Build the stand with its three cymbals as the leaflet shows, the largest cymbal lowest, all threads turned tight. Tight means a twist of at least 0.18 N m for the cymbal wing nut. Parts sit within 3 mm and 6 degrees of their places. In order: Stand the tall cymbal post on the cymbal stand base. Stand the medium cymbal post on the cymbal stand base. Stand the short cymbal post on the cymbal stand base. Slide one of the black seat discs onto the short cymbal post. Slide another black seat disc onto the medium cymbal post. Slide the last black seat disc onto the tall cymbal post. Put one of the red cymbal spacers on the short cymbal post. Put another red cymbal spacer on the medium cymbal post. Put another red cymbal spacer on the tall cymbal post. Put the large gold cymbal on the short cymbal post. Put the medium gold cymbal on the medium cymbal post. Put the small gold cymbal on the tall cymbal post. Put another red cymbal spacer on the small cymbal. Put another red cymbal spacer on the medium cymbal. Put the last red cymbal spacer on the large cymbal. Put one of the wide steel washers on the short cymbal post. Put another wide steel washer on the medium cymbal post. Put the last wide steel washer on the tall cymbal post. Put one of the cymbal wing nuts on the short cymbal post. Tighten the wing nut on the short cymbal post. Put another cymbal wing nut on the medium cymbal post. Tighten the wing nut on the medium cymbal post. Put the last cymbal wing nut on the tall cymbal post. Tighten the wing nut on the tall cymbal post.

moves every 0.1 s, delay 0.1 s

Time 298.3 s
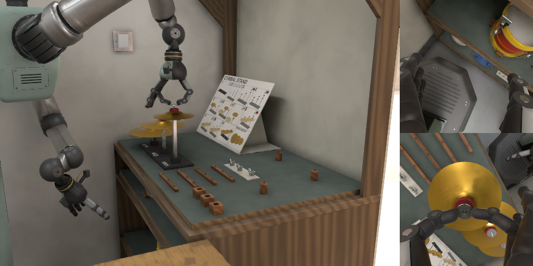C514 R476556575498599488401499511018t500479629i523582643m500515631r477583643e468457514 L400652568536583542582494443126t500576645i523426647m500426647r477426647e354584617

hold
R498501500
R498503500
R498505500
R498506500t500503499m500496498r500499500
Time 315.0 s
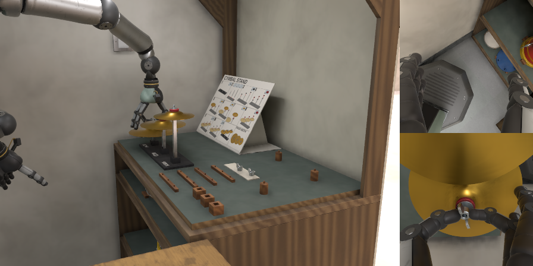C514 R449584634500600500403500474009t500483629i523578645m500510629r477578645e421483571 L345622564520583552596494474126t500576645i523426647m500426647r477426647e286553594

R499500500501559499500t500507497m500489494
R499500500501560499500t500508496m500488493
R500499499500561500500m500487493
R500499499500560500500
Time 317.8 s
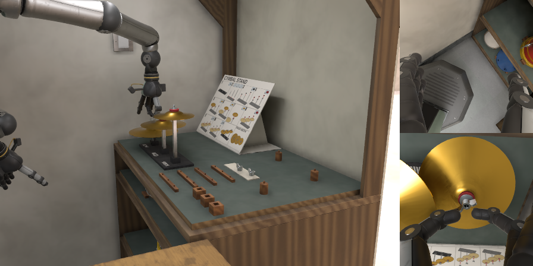C514 R449577634500600500431500572015t500483629i523601630m500515630r477599632e423482569 L345622564520583552596494474126t500576645i523426647m500426647r477426647e286553594

R498499498499441501500i500501499e497487505
R499503499500442500500r500504496
R499507499500451500500r500502498
R498507499500485500500i500502498
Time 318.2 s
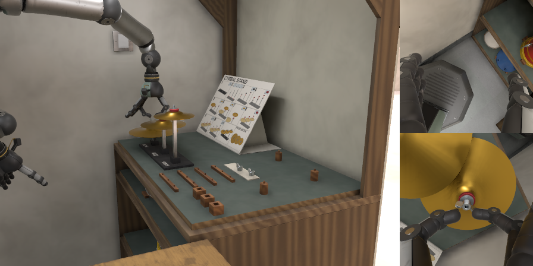C514 R449579633500600500400500498015t500483629i523601631m500515630r477599633e423478570 L345622564520583552596494474126t500576645i523426647m500426647r477426647e286553594

R498504500500522500500
R497503499500546500500r500502498
R497502499500558499500r500505496
R498502499500562499500t500499502
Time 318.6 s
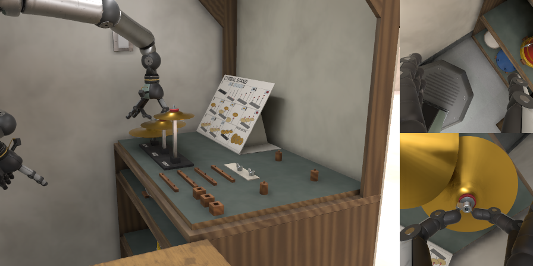C514 R449580634500600500413500549014t500483627i523601631m500516630r477597634e422482570 L345622564520583552596494474126t500576645i523426647m500426647r477426647e286553594

R498502499500562499500r500506494
R497502499500562500500r500503497
R497502499500561500500t500499503r500503497
R498502498500561499500
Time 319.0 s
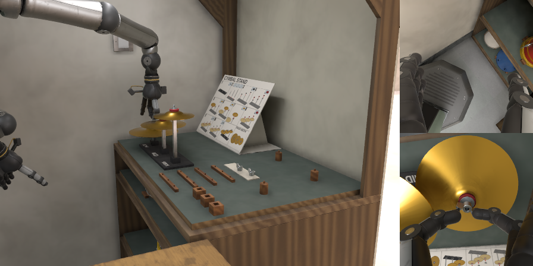C514 R449580634500600500484500599014t500484628i523601631m500516630r477600632e421486570 L345622564520583552596494474126t500576645i523426647m500426647r477426647e286553594

R498502498500562499500t500498503
R498502498501562499500t500498503m500499500
R498502498500562499500
R499502498500562500500
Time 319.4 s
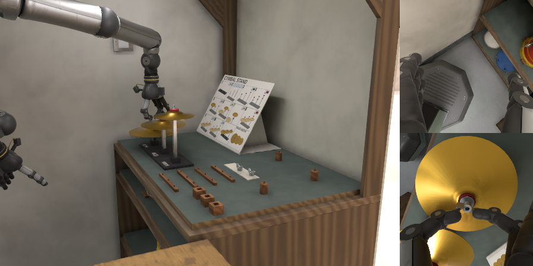C514 R449580634500600500568500573014t500484628i523601631m500516631r477600631e421489570 L345622564520583552596494474126t500576645i523426647m500426647r477426647e286553594

R498502499500557499500t500497504
R498502498500537499500
hold
R499503497500503500500
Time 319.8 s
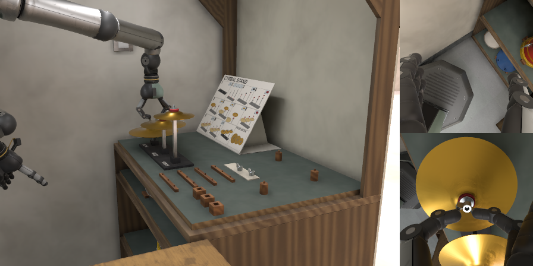C514 R449579634500600501596500529015t500483629i523601631m500516631r477601631e420491570 L345622564520583552596494474126t500576645i523426647m500426647r477426647e286553594

R499503497
R499502497499497500500e498496503
R499500497499476500500
R499497498500454500500
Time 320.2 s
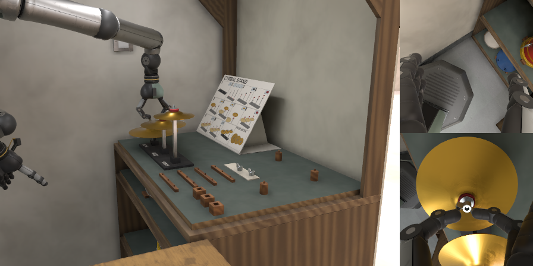C514 R449579634500600500590500543014t500483629i523601631m500515631r477601631e421489570 L345622564520583552596494474126t500576645i523426647m500426647r477426647e286553594

R499494498500443500500t500497503
R498493498500440500500
R498495499500440500500t500500499e501489503
R498497499500441500500t500502497e500486505
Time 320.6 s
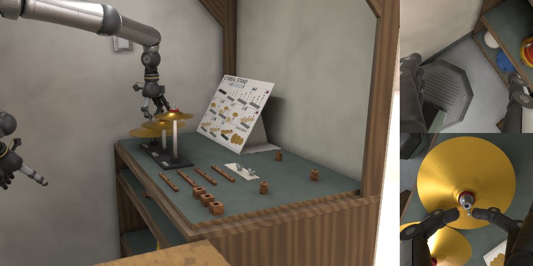C514 R449578634500600501526499597017t500481632i523601630m500515631r477601631e423485568 L345622564520583552596494474126t500576645i523426647m500426647r477426647e286553594

R498498499499440500500 Le501500501
R498499499499441501500
R498499499500440501500e500489504
R499498499500440500500
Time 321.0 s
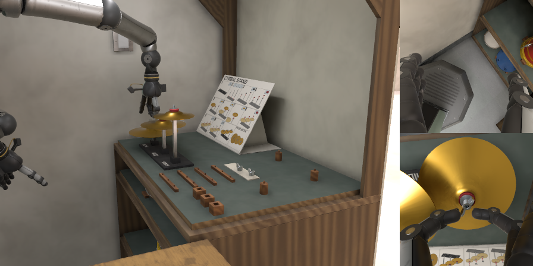C514 R449577634500600500440500580015t500483629i523601630m500515631r477601631e423480569 L345622564520583552596494474126t500576645i523426647m500426647r477426647e286553594

R499498498500440500500
R498499499500440501500
R498499500500439501500
R498499500500441500500
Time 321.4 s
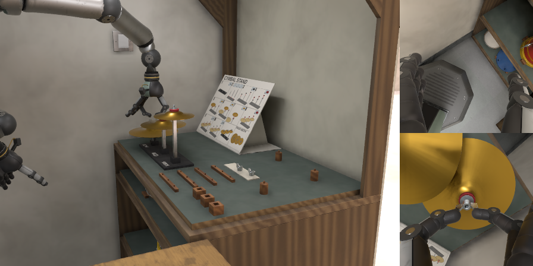C514 R449577633499600500400499502014t500483629i523601630m500515631r477601631e423475570 L345622564520583552596494474126t500576645i523426647m500426647r477426647e286553594

R498503500500447500500e495488507
R498507499500457500500
R498506499500492500500
R498503500501528500500
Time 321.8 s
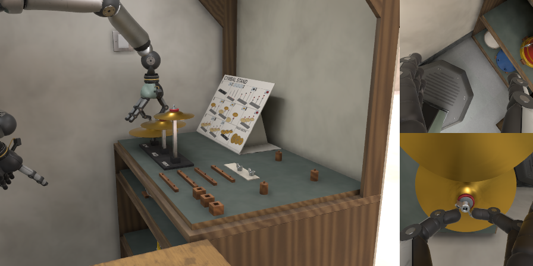C514 R449579634500600500412500452014t500483628i523601630m500515631r477601631e422472571 L345622564520583552596494474126t500576645i523426647m500426647r477426647e285554594

R498503499500550499500
R499502498500558499500
R498502499500560500500t500499502
R498502498500561500500
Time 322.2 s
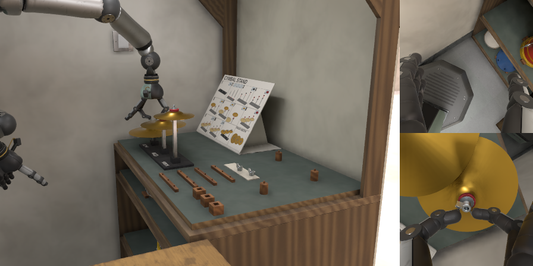C514 R449580634500600500404500529014t500484628i523601630m500515631r477601631e423478570 L345622564520583552596494474126t500576645i523426647m500426647r477426647e285554594

R498502498500562500500t500498502m500501500
R498502498500562500500
R498502498500561500500
R498502498500561499500t500498503
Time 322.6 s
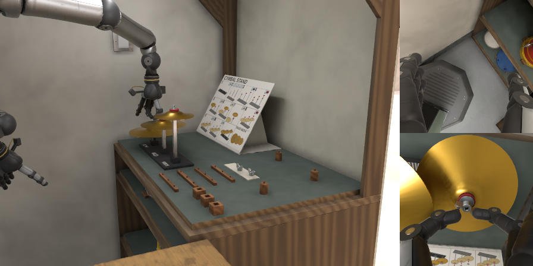C514 R449580634500600500463500593015t500483628i523601630m500516631r477601631e422483570 L345622564520583552596494474126t500576645i523426647m500426647r477426647e285554594

R498502498500562499500m500499500
R498502498500562500500e495508503
R498502498500561500500t500498503m500499499
R498502499500562499500
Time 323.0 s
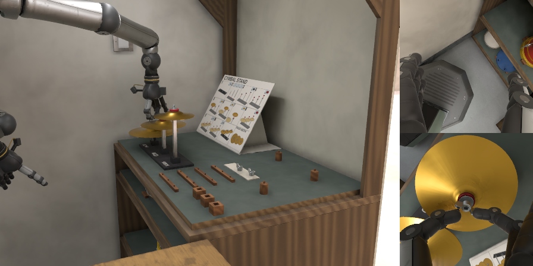C514 R449580634500600500549500587015t500483628i523601630m500516631r477601631e421486570 L345622564520583552596494474126t500576645i523426647m500426647r477426647e286553594

R498502498500562499500
R498502498500557499500m500499499
R498503498500537500500t500498503
R498503498500515500500m500498500
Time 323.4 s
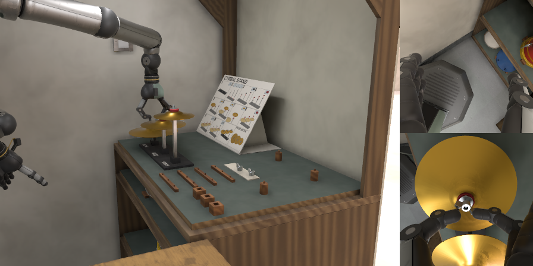C514 R449580634500600500595500530015t500483629i523601630m500516630r477601631e420489570 L345622564520583552596494474126t500576645i523426647m500426647r477426647e286553594

hold
Rt500497503
hold
R498502497499497500500
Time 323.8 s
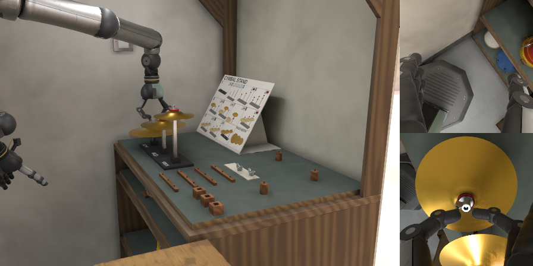C514 R449580634500600501596500528014t500483629i523601630m500515631r477601631e420489570 L345622564520583552596494474126t500576645i523426647m500426647r477426647e286553594

R498499497499476500500m500499499
R498496498500454500500
R499494498500442500500m500501500e504488498
R498493498500440500500t500499500e504486501
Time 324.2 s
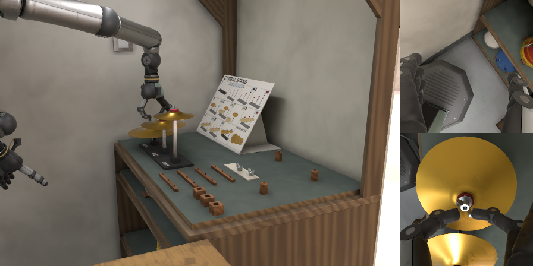C514 R449579634500600500566500575016t500481631i523601630m500514630r477601631e422487569 L345622564520583552596494474126t500576645i523426647m500426647r477426647e286553594

R498494498500439500500t500501498e502489502
R498497499500441501500t500502498e499491504
R498499499499441501500
R498499500500440500500t500501499
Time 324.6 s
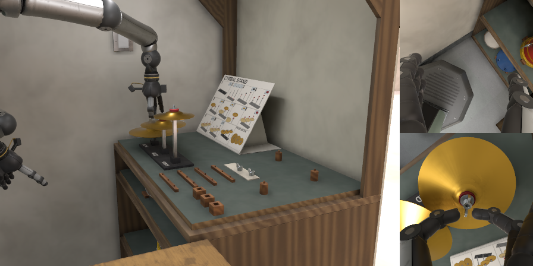C514 R449578634500600500482500598015t500482630i523602630m500515630r477601631e423482569 L345622564520583552596494474126t500576645i523426647m500426647r477426647e286553594

R498499500500439500500
R499498498500440500500
R498498499500440501500
R498498499500440501500
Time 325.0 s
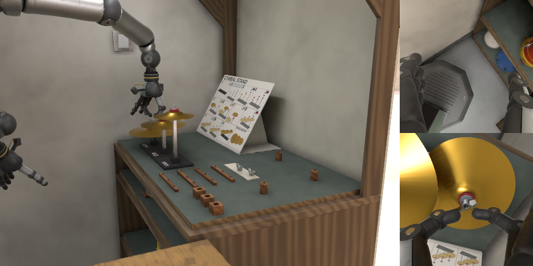C514 R449577633500600500412500547015t500483629i523602630m500515630r477601631e423477569 L345622564520583552596494474126t500576645i523426647m500426647r477426647e286553594

R498499500500440500500e497486506
R499500500500441500500
R498503500500446500500
R498506499500457500500
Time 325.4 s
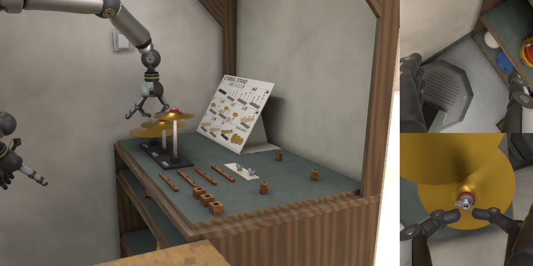C514 R449578634500600500407500463015t500483629i523602630m500515630r477601631e422472571 L345622564520583552596494474126t500576645i523426647m500426647r477426647e286553594

R499506499500491500500
R499504500500528500500e497509503
R498502499500550499500e499512500 Le500500501
R497499499500557499500
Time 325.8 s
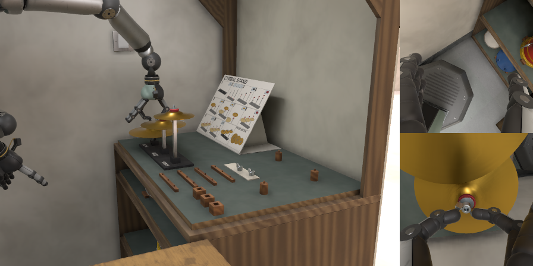C514 R449581634500600500401500486015t500482629i523602630m500516631r477601631e422475571 L345622564520583552596494474126t500576645i523426647m500426647r477426647e285554594

R499499499500560499500
R499500498500560499500
R498500498500559499500
R498499499500560500500
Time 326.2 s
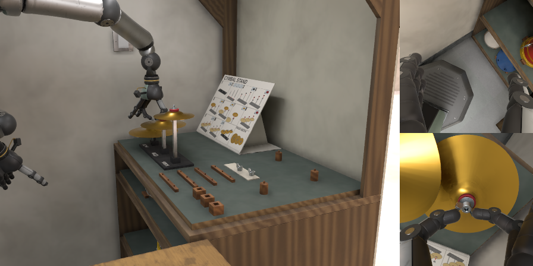C514 R449581634500600500427500569016t500482629i523602630m500516631r477601631e422481570 L345622564520583552596494474126t500576645i523426647m500426647r477426647e286553594

R498499499500560500500t500501500m500499500
R498499499500560499500
R498499499500560499500
R498499499500560499500
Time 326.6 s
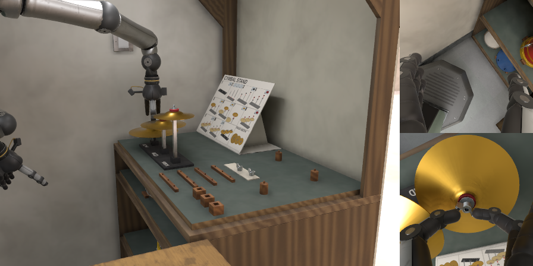C514 R449581634500600500509500600016t500483629i523602630m500516631r477601631e421486570 L345622564520583552596494474126t500576645i523426647m500426647r477426647e286553594

R498499499500559499500e496504502
R498499499500560499500
R498499499500560499500
R498499499500556499500t500501499
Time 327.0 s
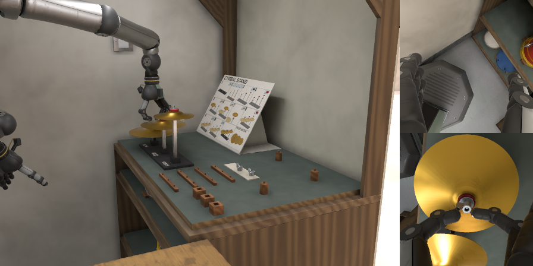C514 R449581634500600500583500556016t500483629i523602630m500516631r477601631e420488570 L345622564520583552596494474126t500576645i523426647m500426647r477426647e286553594

R498499499501536499500m500498499
hold
R498499498500502500500
R498498499
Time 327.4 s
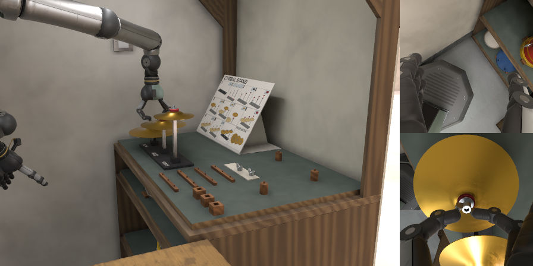C514 R449581634500600500596500527015t500483629i523602630m500516631r477601631e421489569 L345622564520583552596494474126t500576645i523426647m500426647r477426647e286553594

hold
hold
R498495499500475500500
R498492499500450500500
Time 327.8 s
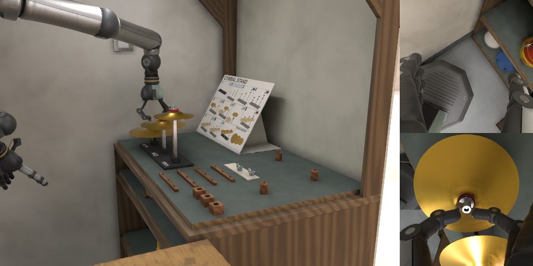C514 R449580634500600500591500540014t500483629i523602630m500515630r477601631e421488570 L345622564520583552596494474126t500576645i523426647m500426647r477426647e286553594

R498491499500441500500e504486500
R498493499500441501500t500500501m500501500
R498495499500439501500
R498498499500440501500
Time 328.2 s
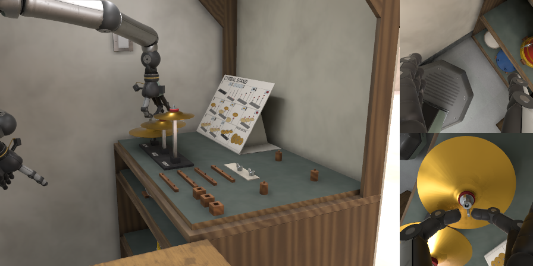C514 R449578634500600500525500597014t500483629i523602630m500515630r477601631e423483569 L345622564520583552596494474126t500576645i523426647m500426647r477426647e286553594

R499498499500441500500
R498498499500439500500
R498499499499440500500
R498499500500440501500e497489508
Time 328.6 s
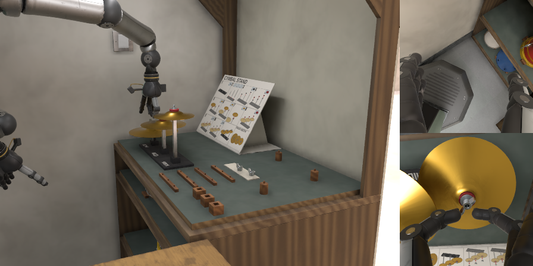C514 R449578633500600500440500580015t500483629i523602630m500515630r477601631e423479569 L345622564520583552596494474126t500576645i523426647m500426647r477426647e286553594

R498499500500440501500
R499498499500441500500
R498499499500440500500
R498499500500442500500
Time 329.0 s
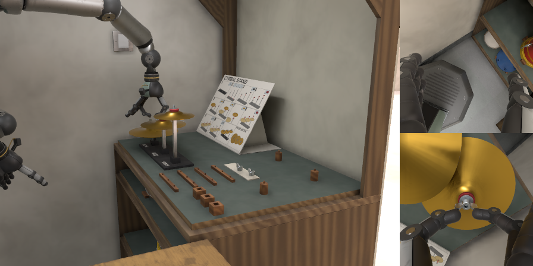C514 R449578634500600500400500503015t500483629i523602630m500516630r477601631e423474570 L345622564520583552596494474126t500576645i523426647m500426647r477426647e286553594

R498503500500446500500
R498506499500457500500
R499506499500492500500
R499504500500528500500
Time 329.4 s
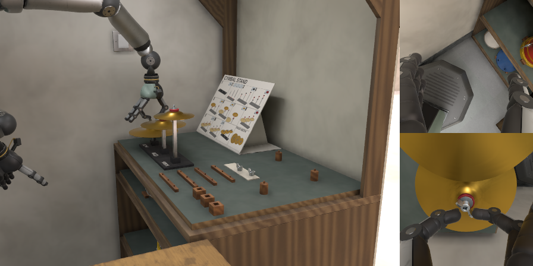C514 R449580634500600500412500452015t500483629i523602630m500516630r477601631e422472571 L345622564520583552596494474126t500576645i523426647m500426647r477426647e286553594

R498502499500549499500
R498500499500557499500
R498499498500560499500t500500499
R499499498500561499500
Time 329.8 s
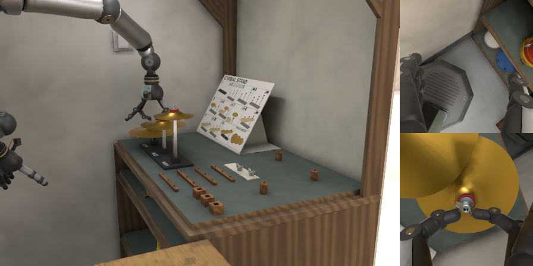C514 R449581634500600500405500530015t500483629i523602630m500516630r477601631e422479570 L345622564520583552596494474126t500576645i523426647m500426647r477426647e286553594

R499499499500560499500t500500499m500500501
R498499499500560500500
R497499499500559500500
R498499499500560499500m500499500
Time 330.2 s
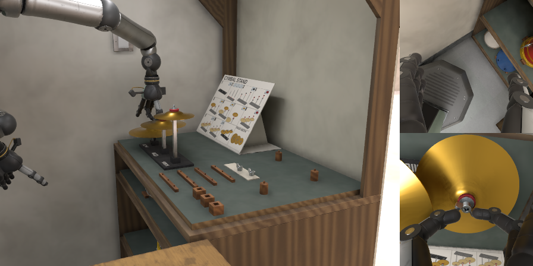C514 R449581634500600500464500593016t500483629i523602630m500516631r477601631e421484570 L345622564520583552596494474126t500576645i523426647m500426647r477426647e286553594

R498499499500560499500
R498499499500559499500
R498499499500561499500
R497499498500560499500
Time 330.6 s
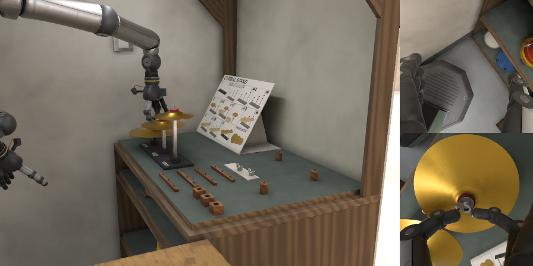C514 R449581634500600500551500586016t500483629i523602630m500516631r477601631e420488570 L345622564520583552596494474126t500576645i523426647m500426647r477426647e286553594

R498499499501560499500
R498499499501557499500
R498498499500536499500m500498499
hold
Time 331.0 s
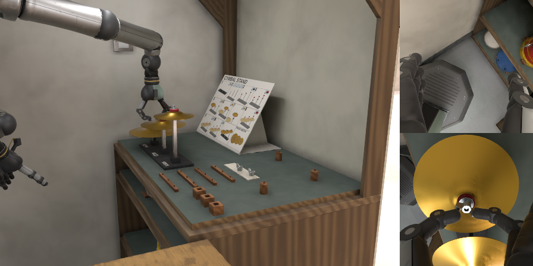C514 R449581634500600500596500529016t500483629i523602630m500516631r477601631e420490570 L345622564520583552596494474126t500576645i523426647m500426647r477426647e286553594

R498499499500502500500
hold
R498498499500496500500
R498495499500475500500t500501500m500498499e501493501
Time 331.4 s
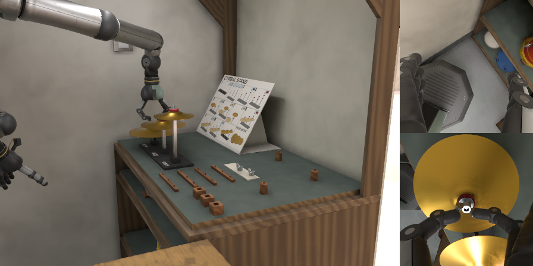C514 R449581634500600500596500529015t500483629i523602630m500516631r477601631e420490570 L345622564520583552596494474126t500576645i523426647m500426647r477426647e286553594

R498492499500452500500e504488500
R498491499500441500500m500500501
R498492500500440501500t500500501m500501500e501483502
R498495499500440501500m500501500e502482504
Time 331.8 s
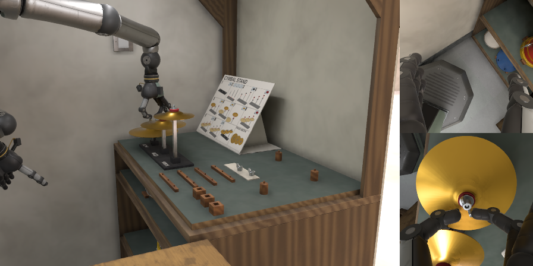C514 R449578634500600500546500589014t500483629i523602630m500515631r477601631e422484569 L345622564520583552596494474126t500576645i523426647m500426647r477426647e286553594

R499497499500441500500e501486502
R498499499500440500500
R498499499500440501500t500500499
R498499499499441501500
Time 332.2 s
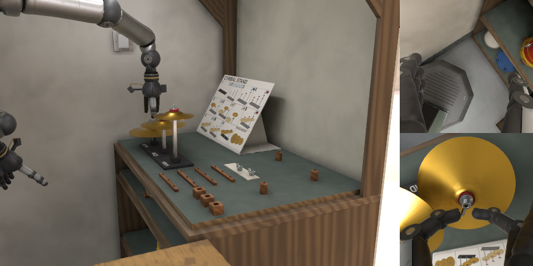C514 R449578634500600500460500592015t500483629i523602630m500515630r477601630e423479569 L345622564520583552596494474126t500576645i523426647m500426647r477426647e286553594

R499498500500442500500
R498498500500441500500
R498498499500440500500
R498499499500440500500
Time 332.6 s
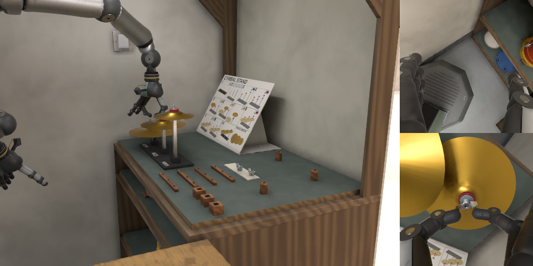C514 R449578634500600500404500527014t500483629i523602630m500515630r477601630e423474570 L345622564520583552596494474126t500576645i523426647m500426647r477426647e286553594

R498499500500441501500
R498503500500446501500
R498506499500456500500
R499507499500488500500
